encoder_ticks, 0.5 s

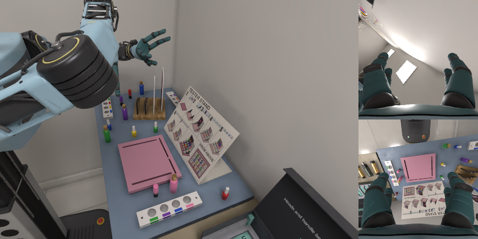R joints 115 12 -84 99 116 -96 0, 347 37 445, 0 0 -100, 0 100 0, 112, tips 19 -66 131, 19 66 131, -19 66 131, -19 -66 131. L joints 17 62 -17 118 -2 16 -48, 536 175 517, 61 -72 33, 54 68 49, 112, tips 19 66 131, 19 -66 131, -19 -66 131, -19 66 131. Torso joints 876. Base. Camera 384 -593 767, 26 75 -61, 96 -27 7
3352,2185,1089,3177,3363,952,2047,112,19,-66,131,19,66,131,-19,66,131,-19,-66,131,2242,2753,1856,3392,2029,2235,1501,112,19,66,131,19,-66,131,-19,-66,131,-19,66,131,876,0,0,2048

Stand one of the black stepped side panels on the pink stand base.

3353,2183,1090,3177,3364,952,2049,112,19,-66,131,19,66,131,-19,66,131,-19,-66,131,2666,2746,1475,3435,2491,1708,1648,112,19,66,131,19,-66,131,-19,-66,131,-19,66,131,876,0,0,2048
